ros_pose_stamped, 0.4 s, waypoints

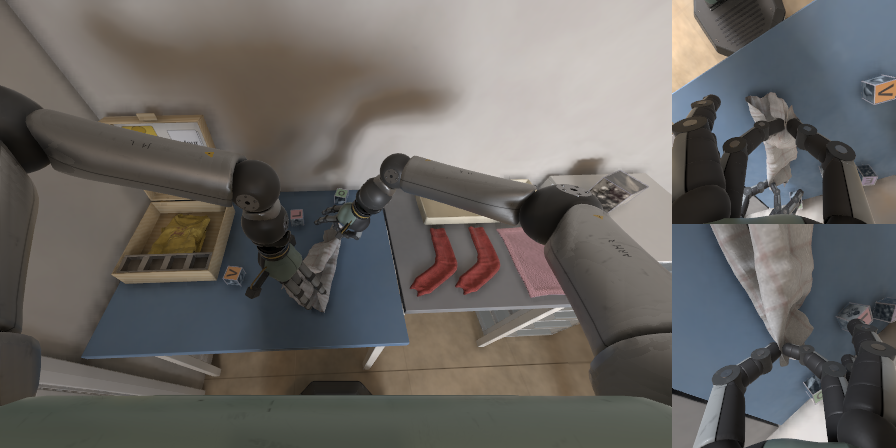R 598 -16 902, 19 34 -92, 46 80 39, 0, tips 0 -12 143, 23 78 145, 0 5 143, -23 78 145. L 394 121 978, 0 0 -100, 49 87 0, 0, tips 0 12 144, 23 -78 145, 0 -6 145, -23 -89 140. Base. Head 0 52. Camera 131 0 1545, 61 0 -79, 0 -100 0
right_pose: {position: {x: 0.5984, y: -0.0157, z: 0.9019}, orientation: {x: 0.250, y: 0.948, z: 0.192, w: 0.049}}
right_gripper: {position: 0.0000}
right_thumb: {thumb_x: 0.0000, thumb_y: -0.0115, thumb_z: 0.1432}
right_index: {index_x: 0.0230, index_y: 0.0775, index_z: 0.1452}
right_middle: {middle_x: 0.0000, middle_y: 0.0053, middle_z: 0.1435}
right_ring: {ring_x: -0.0230, ring_y: 0.0780, ring_z: 0.1452}
left_pose: {position: {x: 0.3940, y: 0.1207, z: 0.9776}, orientation: {x: -0.256, y: -0.967, z: -0.001, w: 0.002}}
left_gripper: {position: 0.0000}
left_thumb: {thumb_x: 0.0000, thumb_y: 0.0118, thumb_z: 0.1437}
left_index: {index_x: 0.0230, index_y: -0.0775, index_z: 0.1453}
left_middle: {middle_x: 0.0000, middle_y: -0.0058, middle_z: 0.1447}
left_ring: {ring_x: -0.0230, ring_y: -0.0888, ring_z: 0.1402}
base: {forward: 0.0000, left: 0.0000, turn_left: 0.000}
head: {pan: 0.000, tilt: 0.909}

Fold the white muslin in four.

right_pose: {position: {x: 0.5833, y: -0.0379, z: 0.8879}, orientation: {x: 0.250, y: 0.949, z: 0.187, w: 0.049}}
right_thumb: {thumb_x: 0.0000, thumb_y: -0.0035, thumb_z: 0.1398}
right_index: {index_x: 0.0230, index_y: 0.0771, index_z: 0.1453}
right_middle: {middle_x: 0.0000, middle_y: -0.0047, middle_z: 0.1390}
right_ring: {ring_x: -0.0230, ring_y: 0.0780, ring_z: 0.1453}
left_pose: {position: {x: 0.3906, y: 0.1149, z: 0.9763}, orientation: {x: -0.256, y: -0.967, z: -0.001, w: 0.002}}
left_thumb: {thumb_x: 0.0000, thumb_y: 0.0032, thumb_z: 0.1402}
left_middle: {middle_x: 0.0000, middle_y: 0.0065, middle_z: 0.1383}
left_ring: {ring_x: -0.0230, ring_y: -0.0890, ring_z: 0.1404}
head: {pan: 0.000, tilt: 0.910}
